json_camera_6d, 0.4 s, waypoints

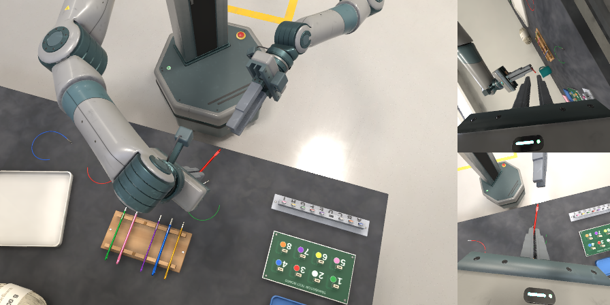R -72 50 794, 21 2 98, 78 60 -18, 4. L 15 -59 828, -54 83 -14, 37 39 84, 18. Camera 1775, 0 -35 -94
{"right": {"position": [-0.072, 0.050, 0.794], "rotation": [0.589, -0.800, -0.111, 0.780, 0.599, -0.178], "gripper": 0.004}, "left": {"position": [0.015, -0.059, 0.828], "rotation": [-0.758, -0.398, 0.516, 0.372, 0.386, 0.844], "gripper": 0.018}}

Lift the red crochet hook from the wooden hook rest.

{"right": {"position": [-0.065, 0.044, 0.790], "rotation": [0.480, -0.868, -0.129, 0.847, 0.497, -0.187], "gripper": 0.000}, "left": {"position": [-0.003, -0.048, 0.834], "rotation": [-0.850, -0.493, 0.184, -0.002, 0.352, 0.936], "gripper": 0.018}}
